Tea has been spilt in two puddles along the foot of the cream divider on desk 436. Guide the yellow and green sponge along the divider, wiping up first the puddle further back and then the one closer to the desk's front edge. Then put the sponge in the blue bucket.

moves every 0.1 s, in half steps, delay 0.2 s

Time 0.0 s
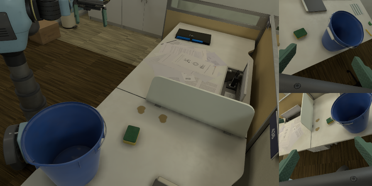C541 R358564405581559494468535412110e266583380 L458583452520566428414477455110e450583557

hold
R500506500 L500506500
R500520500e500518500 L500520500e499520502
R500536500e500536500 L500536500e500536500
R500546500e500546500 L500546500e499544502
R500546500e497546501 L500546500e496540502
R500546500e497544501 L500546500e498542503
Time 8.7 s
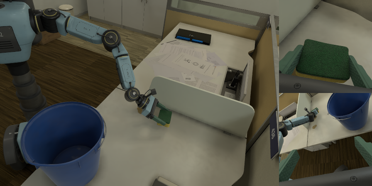C541 R358580405581559494468535412110e266598380 L556689419585546475472500404074e474617479

L527550524501504506500
L511540515501504506500
L503522507
hold
L499504502
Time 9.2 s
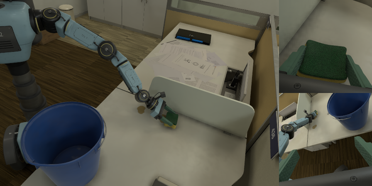C541 R358580405581559494468535412110e266598380 L564699424582550473469500405074e469628474

hold
L499502502
L492506504
L484508509
L473506515
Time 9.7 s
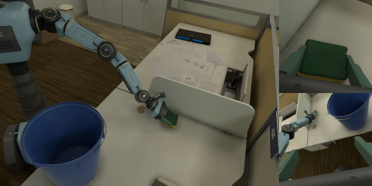C541 R358580405581559494468535412110e266598380 L563700425582550473469500405074e470627474

L462504517
L455502520
L453502523
L449504525
L449504525
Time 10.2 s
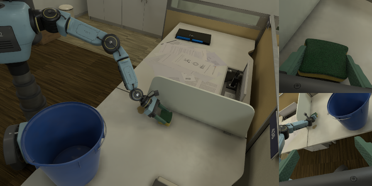C541 R358580405581559494468535412110e266598380 L553700430583550473469500405074e474621485

L450504524
L450504524
L450504524
L450504527
L450504527
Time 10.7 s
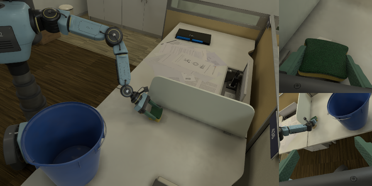C541 R358580405581559494468535412110e266598380 L540701437583550473469500405074e476616496

L449506525
L449506525
L449504525
L448504527
L448506527
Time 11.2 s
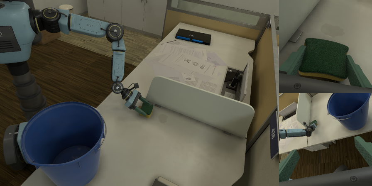C541 R358580405581559494468535412110e266598380 L526701444583550473469500405075e476614503

L449506525
L449504525
L450504527
L451506525
L456506521
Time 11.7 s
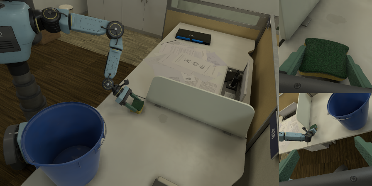C541 R358580405581559494468535412110e266598380 L513701450583550473469500405075e476613507

L466504518
L480504511
hold
L498504503
hold
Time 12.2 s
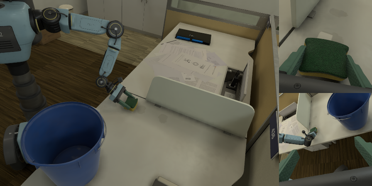C541 R358580405581559494468535412110e266598380 L506701454583549473469500405075e476613508

L497502498501500503496
L495490475498502506509
L492476448498508511490
L489460424495512514500
L488448414494514515506
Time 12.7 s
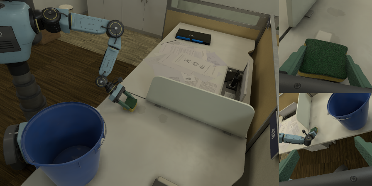C541 R358580405581559494468535412110e266598380 L505699448580553470466498406068e476612509

L488438412495516514500
L489434413495518514500
L487432416494520513497
L489428420495522511500
L490424426496522509500
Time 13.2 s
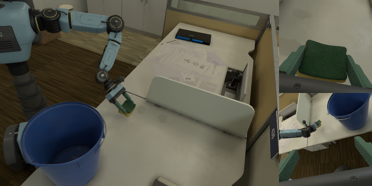C541 R358580405581559494468535412110e266598380 L501682425566561456453488413075e476607510

L490420430496524509500
L489416432494526508500
L486412435495528507500
L483412440497528505500
L480412440495530507500
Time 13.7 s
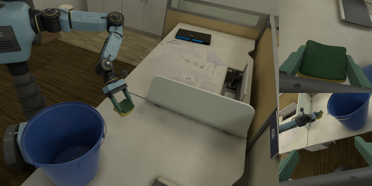C541 R358580405581559494468535412110e266598380 L498659406549563440435480426075e476604510

L476410443497534508500
L471414446498536506500
L461416444500536507500
L452426446503536507500
L442436443507536507500
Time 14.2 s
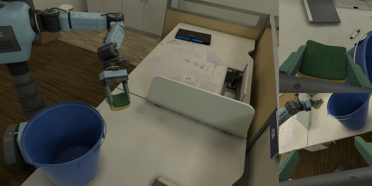C541 R358580405581559494468535412110e266598380 L490635390524564427417474450075e477601504

L435450443513536506500
L428462439515534506500
L422474437518530505500e489464406
L418488436522526503500
L422494440523522501500
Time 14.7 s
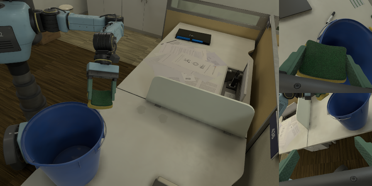C541 R358580405581559494468535412110e266598380 L471622374496573432407473476075e476596484

L436506452522516500500
L456506465516510499500
L478504483
hold
L502500501500500500500
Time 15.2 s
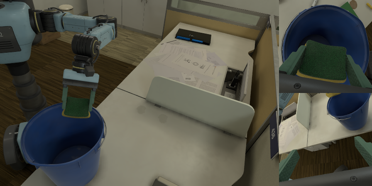C541 R358580405581559494468535412110e266598380 L456622362488583446404476484075e470592465

hold
L500500500
L498504499502500501500
L492522497507500505500
L484544491514500507500
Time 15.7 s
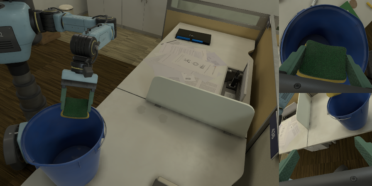C541 R358580405581559494468535412110e266598380 L456623362488584447404476484075e470592464

L477568487523500509500
L473584486529500508500e472512445
L475590488530500506500
L478590490530498501500
L480594491529496496500
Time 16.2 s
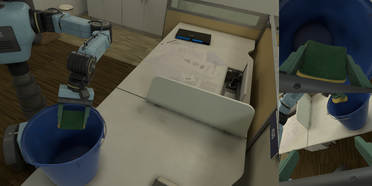C541 R358580405581559494468535412110e266598380 L450641359482592466406473479075e464596452

L481592492529496493500
L483592496527496489500
L488592497525496485500e445528446
L491592499524494480500
L494590498520494477500
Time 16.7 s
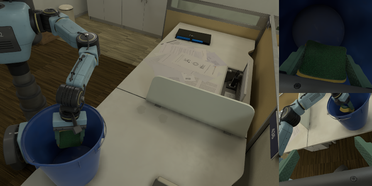C541 R358580405581559494468535412110e266598380 L446668358490599491406488470075e451604436

L497584501515496479500
L499572502510496478500
L501556503506496480500
L500540500503498485500
L502520501
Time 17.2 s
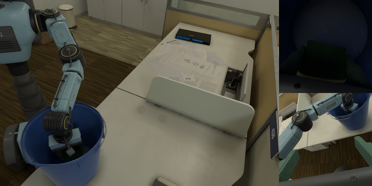C541 R358580405581559494468535412110e266598380 L445689358510599505407511465075e436614427

L500506500
hold
hold
L500498500500500500530
hold
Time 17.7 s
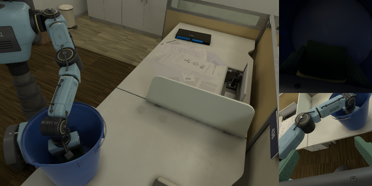C541 R358580405581559494468535412110e266598380 L445691358513599505407514465075e434616426

hold
L500500500
L500496500
L501476498497502508500
L499450497494504515500
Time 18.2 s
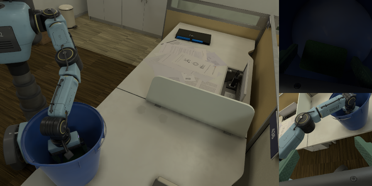C541 R358580405581559494468535412110e266598380 L445691358513599505407514465105e435616427

L501424498490504522500e550454522
L503410499486504527500
L507402500480506525500
L509400501478506521500
L512400503474506516500
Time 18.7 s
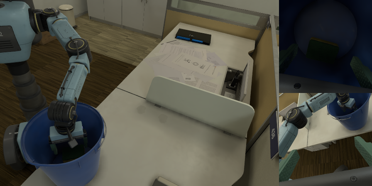C541 R358580405581558494468535412110e266598380 L446670357493600493405491469105e449605435

L514402505471504514500
L519402508470504509500e551466564
L523400509469504503500e544462567
L524402511467502499500
L526406515467500495500
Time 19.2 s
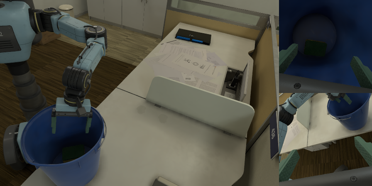C541 R358580405581558494468535412110e266598380 L450643359483593467406475478105e463596451

L523408523467500492500
L512418535468500493500
L489434551470500499500
L472450563471500504500
L471468557477500506500e520502581
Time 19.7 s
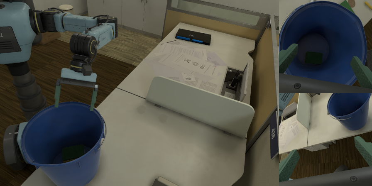C541 R358580405581558494468535412110e266598380 L454619367487579440405474486105e473592472

L477480540485500504500
L486490520493500503500
hold
hold
L500500500500502500500
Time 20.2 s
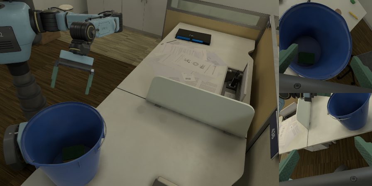C541 R358580405581559494468535412110e266598380 L449614377485570430405469490105e476593485

L500500500
hold
hold
hold
hold
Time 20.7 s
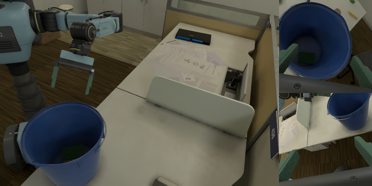C541 R358580405581559494468535412110e266598380 L449614377484570431405469490105e476593485

hold
hold
hold
hold
hold
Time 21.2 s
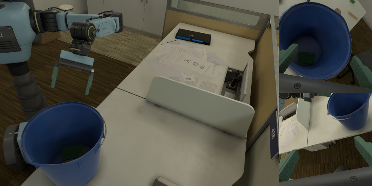C541 R358580405581559494468535412110e266598380 L449614377484570431405469490105e476593485

hold
hold
hold
hold
hold
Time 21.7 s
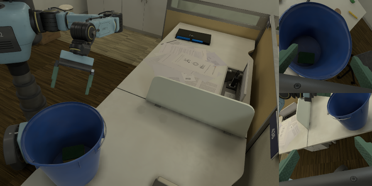C541 R358580405581559494468535412110e266598380 L449614377484570431405469490105e476593485

hold
hold
hold
hold
hold
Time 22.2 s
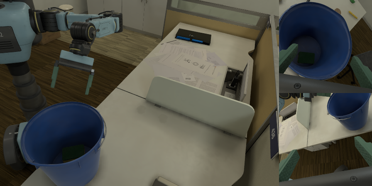C541 R358580405581559494468535412110e266598380 L449614377484570431405469490105e476593485

done
